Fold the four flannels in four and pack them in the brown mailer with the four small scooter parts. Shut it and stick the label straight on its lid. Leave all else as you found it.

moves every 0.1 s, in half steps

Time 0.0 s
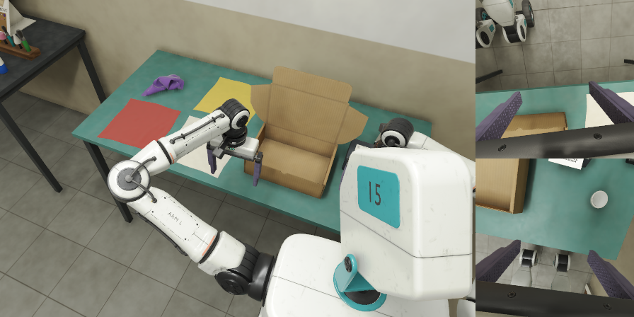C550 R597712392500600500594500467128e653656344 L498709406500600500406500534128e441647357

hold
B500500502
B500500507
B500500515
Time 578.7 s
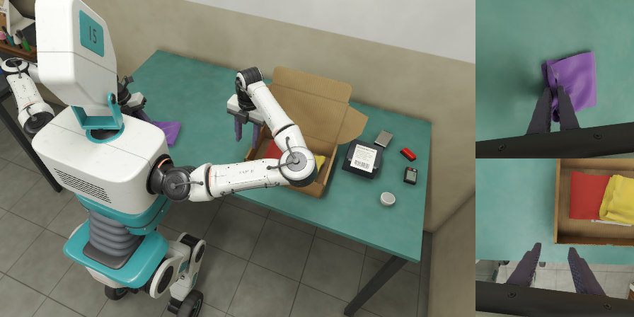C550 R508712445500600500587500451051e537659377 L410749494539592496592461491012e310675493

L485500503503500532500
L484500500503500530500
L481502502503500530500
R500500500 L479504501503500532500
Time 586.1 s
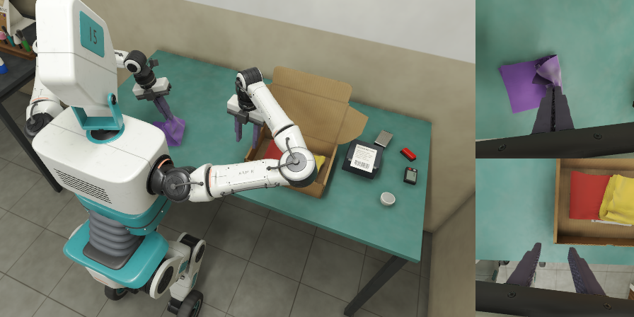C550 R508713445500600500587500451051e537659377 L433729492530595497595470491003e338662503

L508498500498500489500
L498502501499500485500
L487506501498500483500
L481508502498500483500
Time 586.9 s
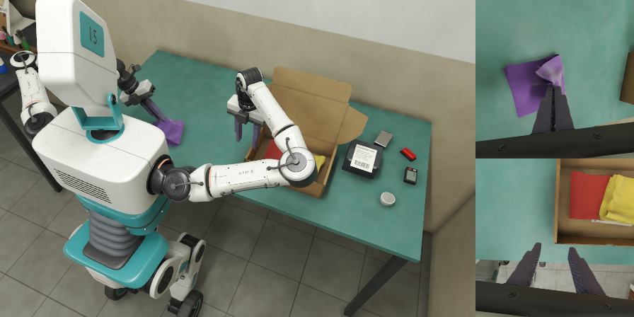C550 R508713445500600500587500451051e537659377 L424734493551586495586449492003e316672497

L470512503500500492500
L491504502
L500502500
hold
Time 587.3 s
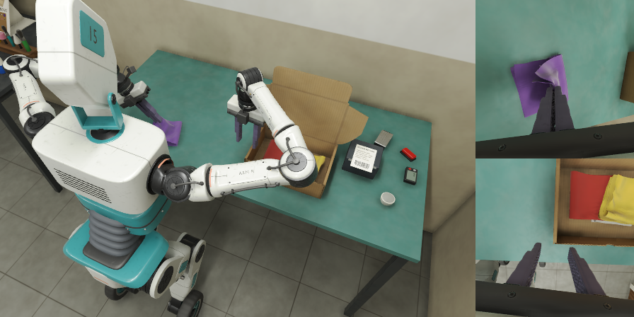C550 R508713445500600500587500451051e537659377 L421734493553585495585447492003e311674494

hold
L500500500
hold
hold
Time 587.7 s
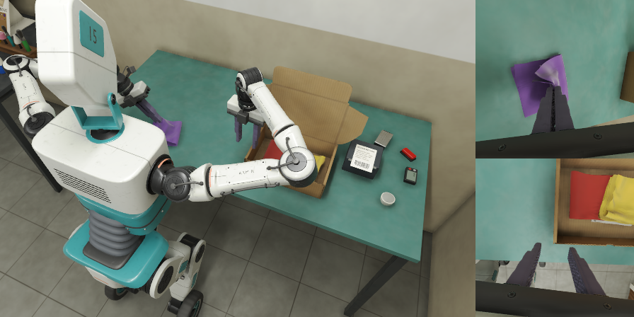C550 R508713445500600500587500451051e537659377 L421734493553585495585447492003e311674494

L502504511499500496500
L501508521499500494500
L500510525499500494500
L501510523499500494500
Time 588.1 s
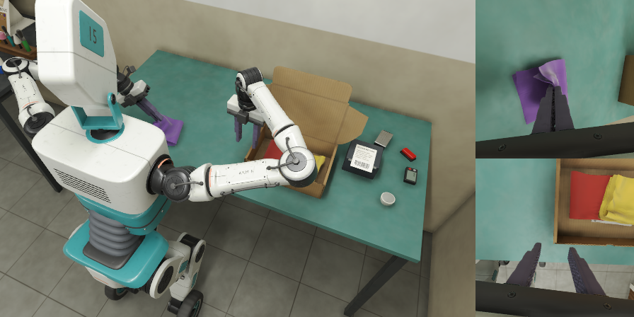C550 R508713445500600500587500451051e537659377 L421736497556583494582444492003e309676493

L498514516499500494500
L497516514501500494500
L496520509
L494524507
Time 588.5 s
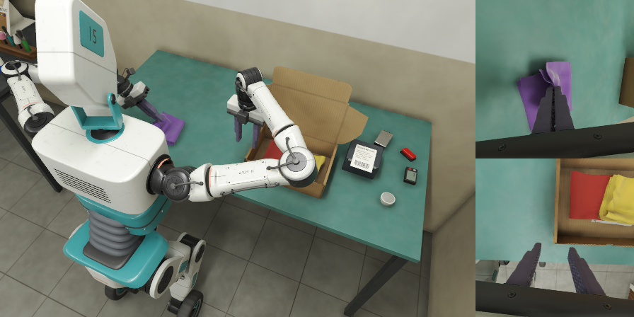C550 R508713445500600500587500451051e537659377 L421740500558581495581441492003e307678492

L494526507
L493524504
L496516501
L496510499
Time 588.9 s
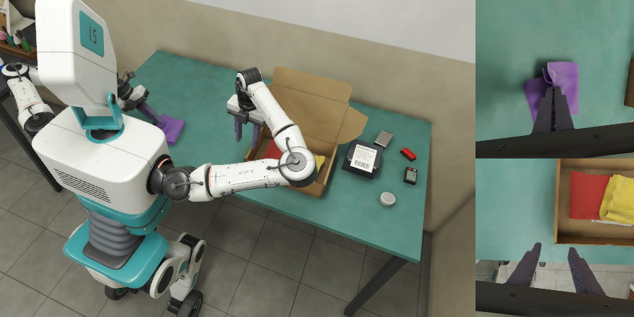C550 R508713445500600500587500451051e537659377 L420744501558581495581441492003e307680492

L495508497
L495508495
L496506493
L494504490
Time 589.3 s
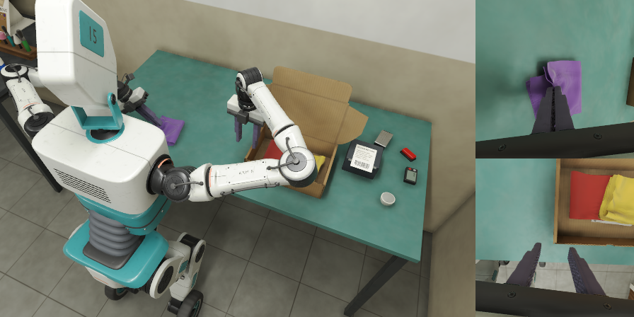C550 R508713445500600500587500451051e537659377 L418746499558581495581441492003e306681491

L493504488
L493504486
L494504484498500500500
L494502482
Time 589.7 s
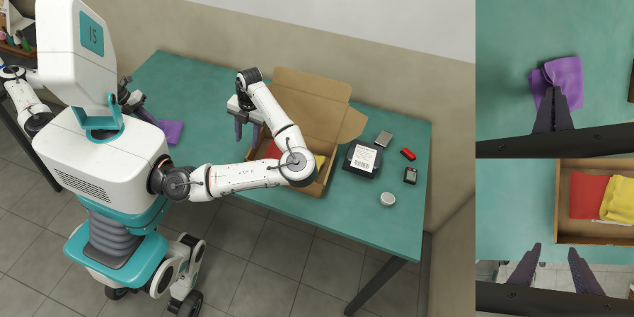C550 R508713445500600500587500451051e537659377 L417747496558581494581441492003e304681490

L492502482
L493502480
hold
L499500496
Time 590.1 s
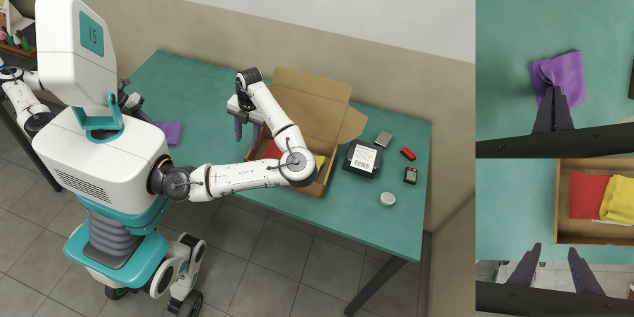C550 R508713445500600500587500451051e537659377 L416747493558581494581441492003e302682488

hold
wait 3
L495504503500500498500
L489510504
L489510504500500498500
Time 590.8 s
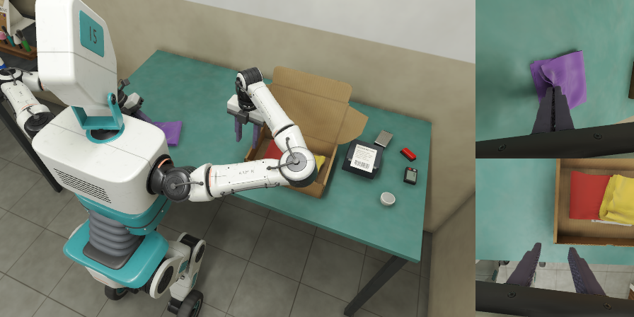C550 R508713445500600500587500451051e537659377 L415748493559580494580441492003e301682487

L495506505499500496500
hold
L500500500499500498517
L504496499500500498500
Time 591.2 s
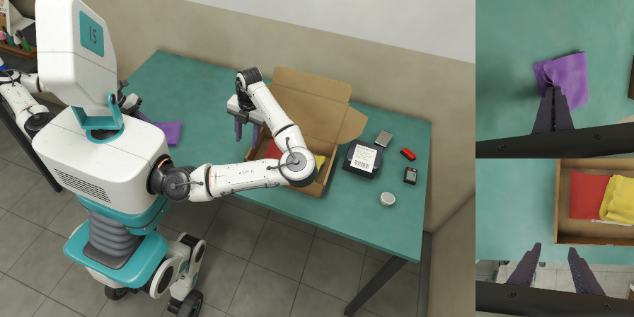C550 R508713445500600500587500451051e537659377 L414749494561579494579439492003e300683486

L511492498
L509492498
hold
L496500501501500504500
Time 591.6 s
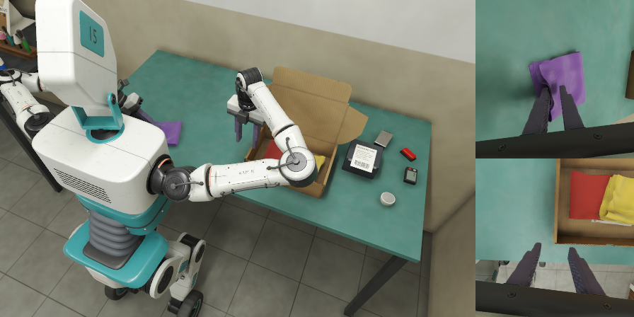C550 R508713445500600500587500451051e537659377 L415747494561579494578438492020e300683487

L491500502500500508500
L489498502500500508500
Re500502500 L485498501500500508500e502486500
L482498500502500509500
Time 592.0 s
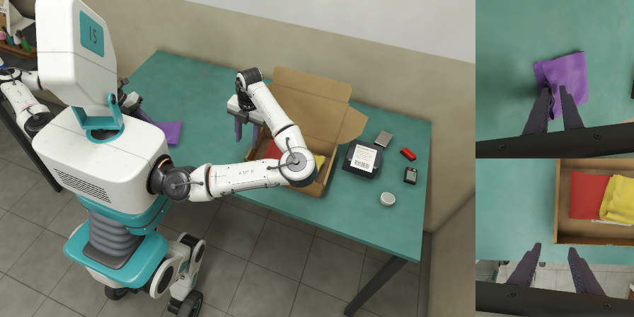C550 R508713445500600500587500451051e537659377 L413747494556582494582443492020e301681487

L479496501502500511500
L477496503500500510500
L478496505500498510503
L478494505501498513500
